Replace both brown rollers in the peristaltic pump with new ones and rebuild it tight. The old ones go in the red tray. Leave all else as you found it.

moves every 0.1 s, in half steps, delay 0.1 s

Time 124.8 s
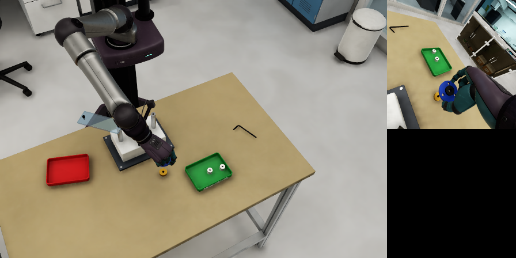C552 R491785438503600506589501454035t516512624i516579625m506545562r490543556l478542551e412708513

hold
R499518501
R499538501
R500562503
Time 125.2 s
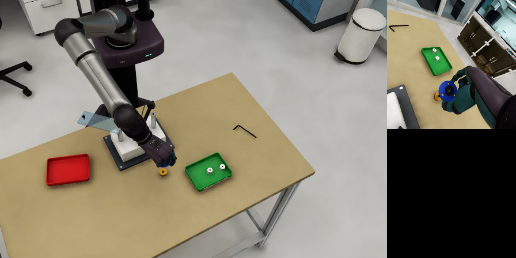C552 R491787438503600506589500454035t516512624i516579625m506545562r490543556l478542551e412710512

R500576503
R499578504
R499570504
R499554504
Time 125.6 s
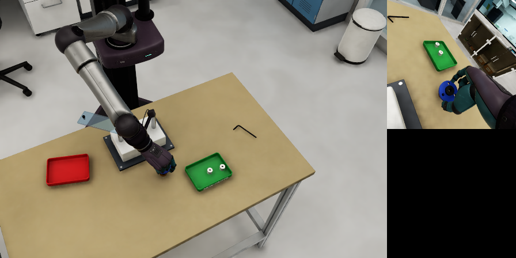C552 R491799438503600506589500454035t516512624i516579625m506545562r490543556l478542551e412715509

R500538503t501515498i500485498
Rt500505500i500495500
R500508503t500499500i500501500
Rt500497500i501503500
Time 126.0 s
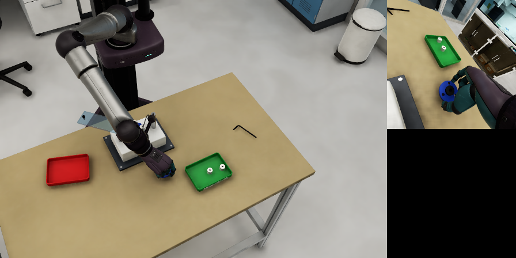C552 R491804438503600506589500454037t516511625i515580626m506545562r490543556l478542551e412718508

Rt500495500i501505500
Rt500493500i500508500m500499505r500498504l500498504
Rt500496500i500506500m500498507r500499504l500499503
Rm500498507r500498507l501498505
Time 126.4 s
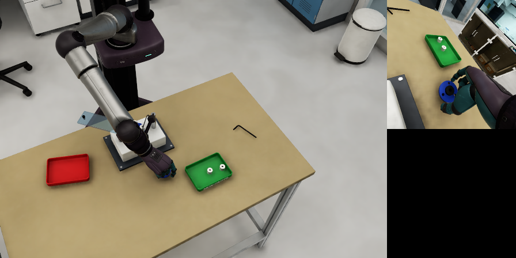C552 R491804439503600506589500454046t516505625i516588626m506544567r490541559l478541554e412718508

Rt499500500i499500500m500500506l500500503
Rm500500505r500500503l500500503
Rr500500502
Rr500500502l501500502
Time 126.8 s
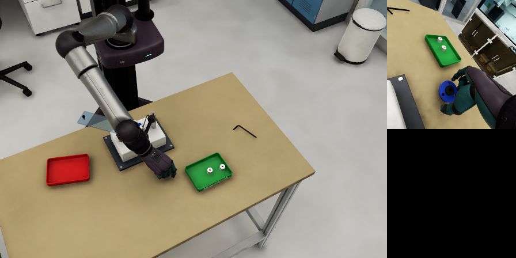C552 R491804439503600506589500454046t515505625i515588626m506543574r490540564l478540557e412718508

Rr500500502
hold
Rl500499501
R501484501
R501458501
R501422501t500502500i500498500l501500500
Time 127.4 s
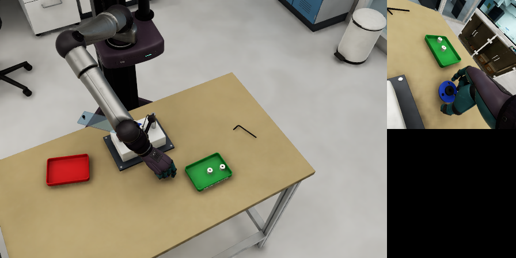C552 R491801439503600506589500454046t515505625i515588626m506543574r490540566l478539559e412717509

R499384501t501508500i501492500m500500498r500500499l501500499e494452525
R499364504t500502500i500498500m500501500r500499500l501500500e499444530
R496362507t500499500i500502500m500500501
R489374517r500500501l500500501
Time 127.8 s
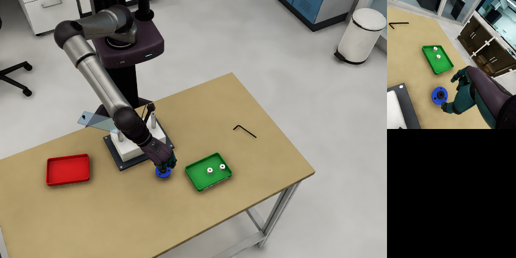C552 R491783439503600506589500454041t515508625i515585626m506544574r490540566l479539559e412708513

R480390528
R466412545
R455430562
R441452582
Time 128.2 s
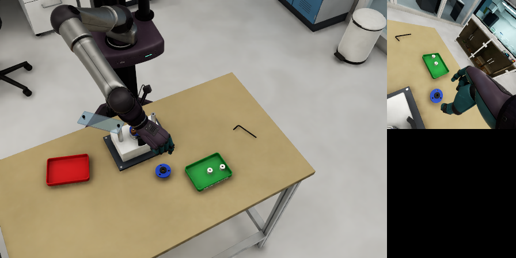C552 R486767444503600506589500454044t515507625i515587626m506543574r490540566l479539560e408698522

R428468601
R417484612
R414494618e425462606
R423502606
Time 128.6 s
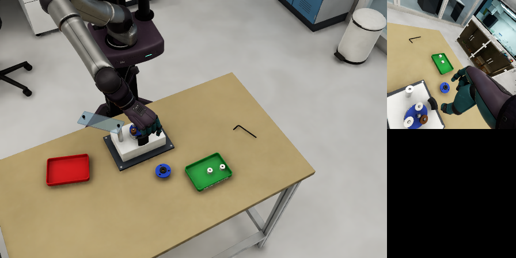C552 R474763461503600505589500454044t515507625i515587626m506543574r490540566l479539560e397689538

R439508584
R462510555
R479508530
R492504514
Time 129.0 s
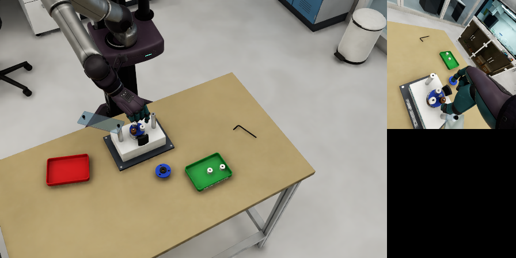C552 R466765472503600506589500454044t515507625i515587626m506543574r490540566l479539560e391687548

hold
R500500503
hold
R500502503
R500516503
R500534503
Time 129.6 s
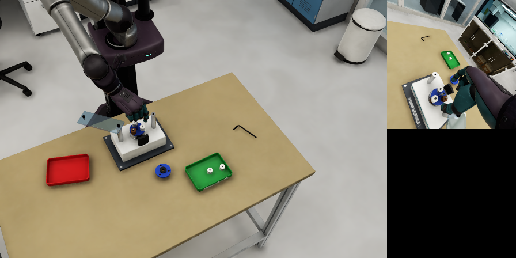C552 R466765472503600506589500454044t515507625i515587626m506543574r490540566l479539560e390688548

R500554503
R499568501
R500574500
R500574503
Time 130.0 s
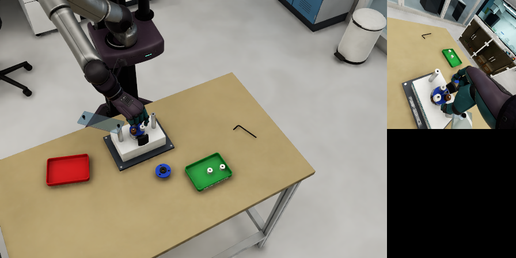C552 R466774472503600506589500454044t515507625i515587626m506543574r490540566l479539560e389691544

R500564503
R500550503
R499532501
R500516503
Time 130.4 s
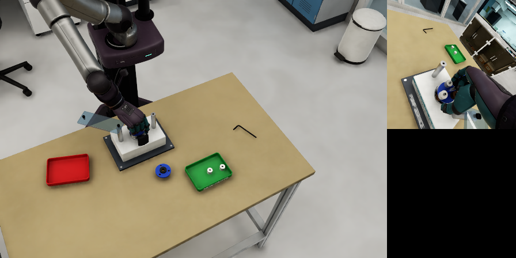C552 R466784472503600506589500454044t515507625i515587626m506543574r490540566l479539560e389694540

hold
hold
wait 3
R501498504
hold
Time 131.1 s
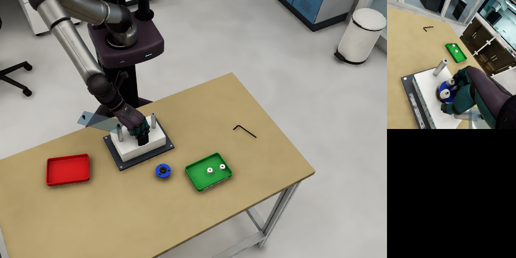C552 R466786472503600506589500454044t515507625i515587626m506543574r490540566l479539560e389695540

hold
hold
Rt500504500i500496500
hold
Rt500504500i500496500
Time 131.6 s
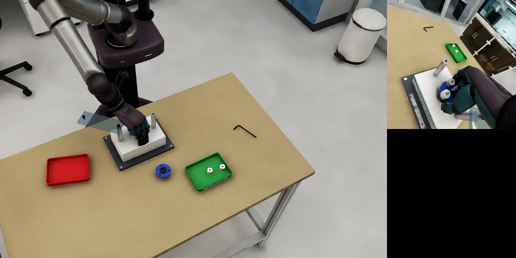C552 R466786472503600506589500454039t515509625i515584626m506543574r490540566l479539560e389695540

Rt500503500i500496500
Rt500503500i500495500
Rt500498500i500499500
Rt501505500i501494500m500500499r500500499l500500499
Rt501513499i501487499m500500497r500500497l500500497
R501496501t501519497i502482497l501500497
R501486501m500500497r500500497
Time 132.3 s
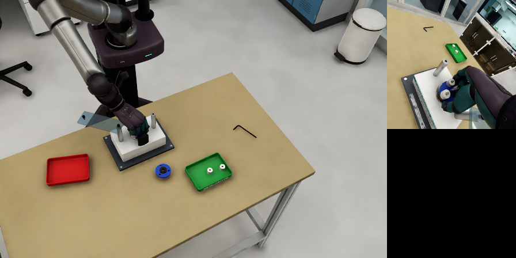C552 R466786472503600506589500454035t515512625i515580626m506543572r490540564l478539558e389695540

R501476501t501520497i502480496m500500497r500500497l501501498
R500468503m500500497r500500497l501500498
R500464503m500500497r500500497l500500498
R499458501m500500497r500500497l500500498
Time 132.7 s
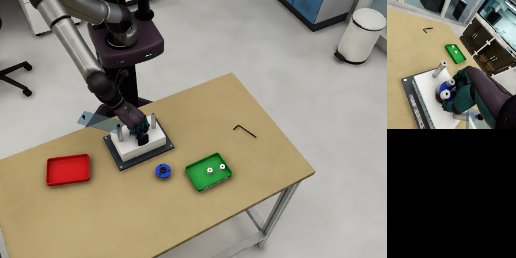C552 R466782472503600506589500454034t515512624i516579625m506543569r490540561l479540555e389693542

R499452501
R499442501m500500497r500501497l500501498
R501436501
R507440496
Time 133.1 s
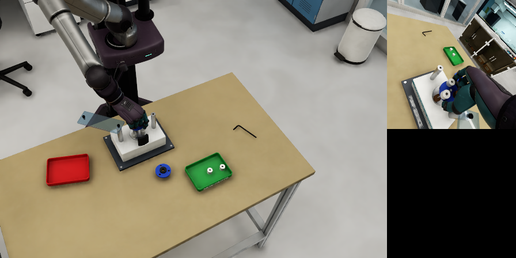C552 R466774472503600506589500454034t515512624i516579625m506543565r490540558l479540553e390690545

R516452484i501481497m500501498r500501499l500501499
R528470463
R542484443
R559494423m500501500r499502499e542528421
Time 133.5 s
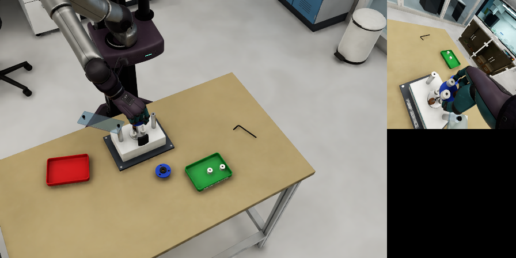C552 R469767469503600506589500454035t515512624i515579625m506544563r490541557l478542551e393689542

R572496408
R579498398
R580498397
R573498406
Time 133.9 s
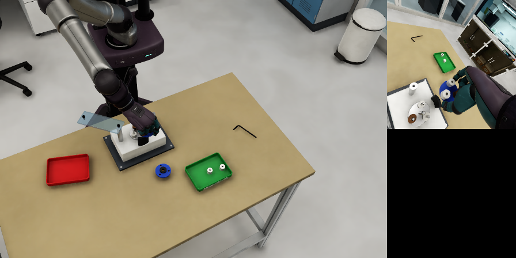C552 R480767453503600507589501454035t515512624i515579625m506545563r490543556l478542551e403695527

R563500419
R546510442
R531524460
R517546480
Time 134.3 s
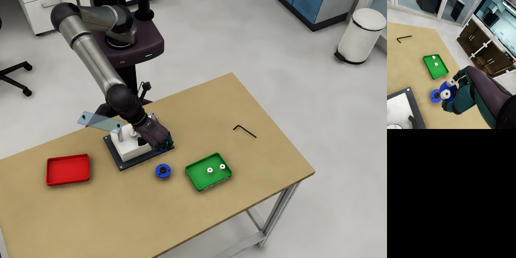C552 R490768441503600507589501454035t515512624i515579625m506545563r490543556l478542551e413701517

R507562493
R501568499
R500562500
R499542501
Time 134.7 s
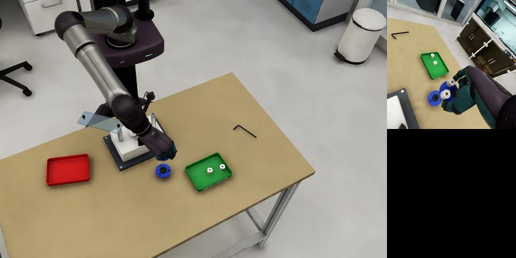C552 R491779439503600506589501454035t515512624i515579625m506545563r490543556l478542551e413705514

R500522503
hold
hold
hold
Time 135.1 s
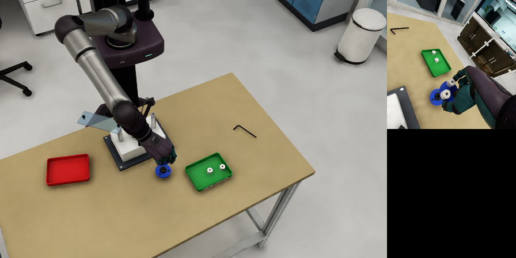C552 R491782439503600506589500454035t515512624i515579625m506545563r490543556l478542551e413706514

R500516503
R500538503
R500562506e491536483
R500578506e491544480
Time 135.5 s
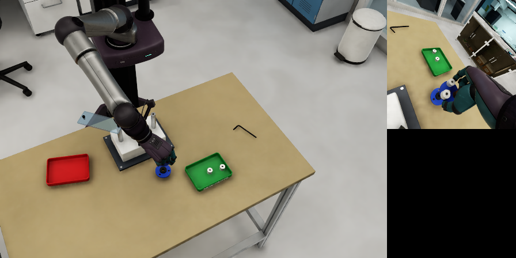C552 R491787439503600506589500454035t515512624i515579625m506545563r490543556l478542551e412709512

R499578507e493542482
R499570504
R499552504
R500536503t500515498i502485498
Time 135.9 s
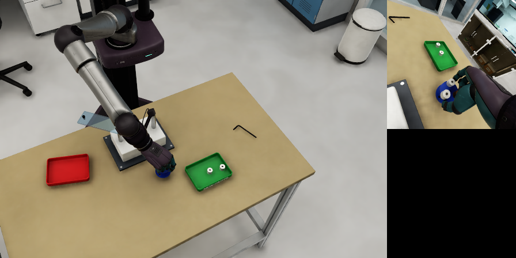C552 R491798439503600506589500454035t515512624i515579625m506545563r490543556l478542551e412715510

R500520503t500505500i501495500
Rt500499500i500501500
Rt500497500i499503500
Rt500495500i499505500
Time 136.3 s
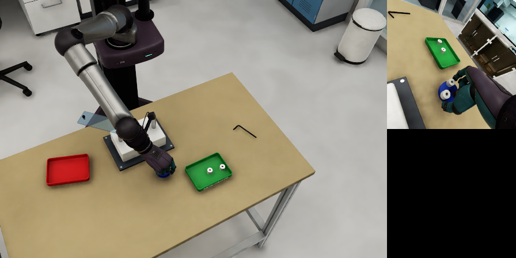C552 R491801439503600506589500454038t515510624i515581626m506545563r490543556l478542551e412716509

Rt500493500i500508500m500499505r500498504l501498502
Rt500496500m500500506r500499503l500499503
Ri500503500m500500506r500498506l500498506
Rm500500505r500500504
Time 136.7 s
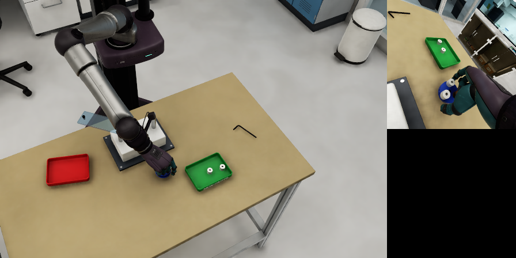C552 R491801439503600506589500454047t515505624i515589626m506545569r490541560l478540555e412716509

Rm500499505r500500504l500500503
Rr500500502l501500502
Rr500500502
Ri501500500r500500502
Rl500500501
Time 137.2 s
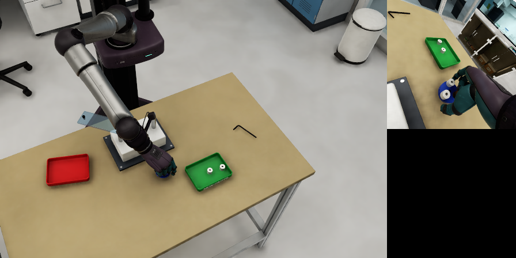C552 R491801439503600506589500454047t515505624i515589626m506544574r490541565l479539559e412716509

Rr500499501
R500486503
R500462503
R499430501t500512500i500489500
R499398501
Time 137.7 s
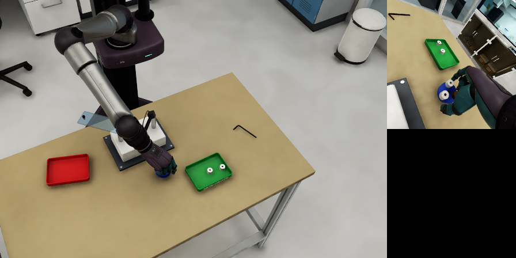C552 R491797440503600506589500454042t515508625i515586626m506544574r490540566l478539560e412713510

R497380503500514500500t500511500i500490500
R496376507500538500500t500509500i500494500
R492386517501566501500t500507500i500494500
R483402528501588501500t500502500i500494500
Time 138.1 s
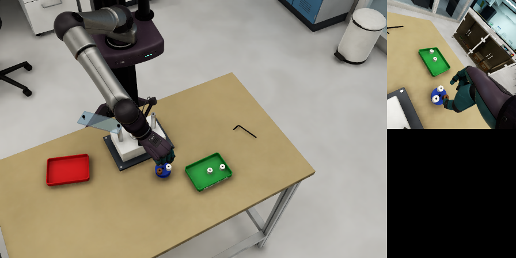C552 R490776441504600506576501435022t515522625i515573626m506544574r490540566l478539560e414698518

R475420543501602501500i500497500
R463438554500612503500t500505499i500493499r500500499l501500499
R456450561499618501500t500502499i500497499r501500500l501500500e643382640
R452460562499620501500t500501500i500501500
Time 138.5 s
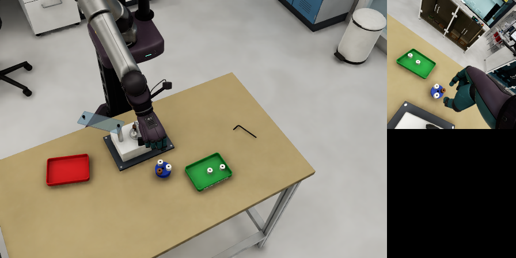C552 R486768448505600505533503406016t515524624i516567625m506544574r490540565l479539559e433675539

R448470564499622499500r500500501
R445480567500624500500
R445488569500628500500
R444492574500630503500
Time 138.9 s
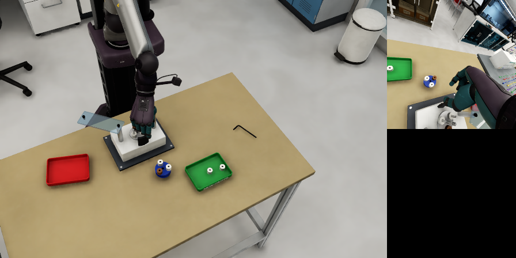C552 R478764458508600501466504406019t515523624i516570626m506544574r490540566l479539560e449667555

R439496578501630504500e535498518
R437498584501624504500
R437500584503614503500
R448506572503590503500
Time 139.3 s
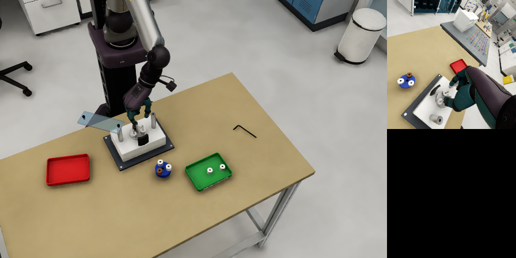C552 R468763470507600496414504450019t515523624i516570626m506544574r490540566l479539560e454666558

R461512554503564503500
R476512533
R489508517
R496502507503506500500
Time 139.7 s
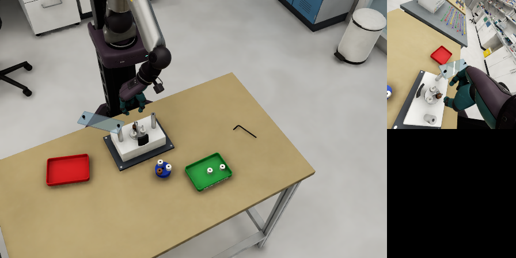C552 R463765477505600495403504475019t515523624i516570626m506544574r490540566l479539560e455667558

hold
hold
R497520503
R496540501
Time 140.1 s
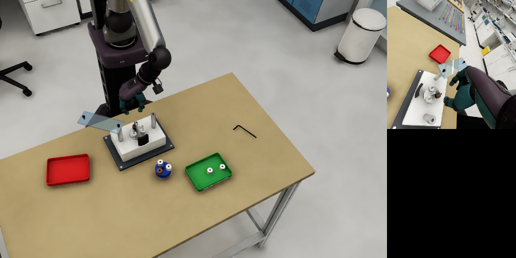C552 R463765477505600496403504476019t515523624i516570626m506544574r490540566l479539560e455667557

R496564501
R497578500
R499584501
R499582501
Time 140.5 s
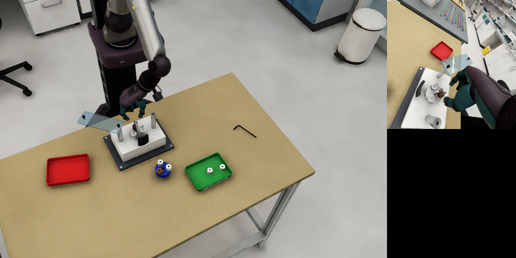C552 R463777477505600496403504476019t515523624i516570626m506544574r490540566l479539560e459670552

R499570504
R497554503
R497532503
R499516501
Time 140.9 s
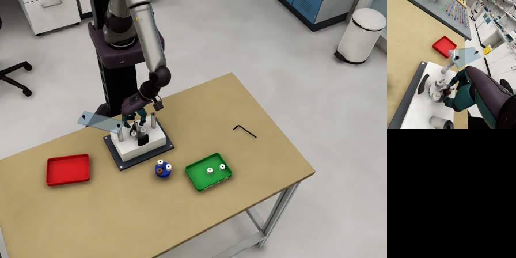C552 R463787477505600496403504476019t515523624i516570626m506544574r490540566l479539560e462673547

hold
hold
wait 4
R494500500
hold
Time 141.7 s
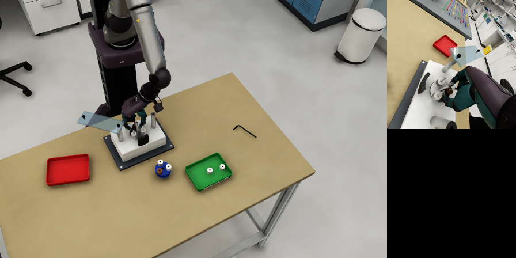C552 R463788477505600496403504476019t515523624i516570626m506544574r490540566l479539560e462673547

hold
hold
R499498501
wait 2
Rt500505500i499495500
hold
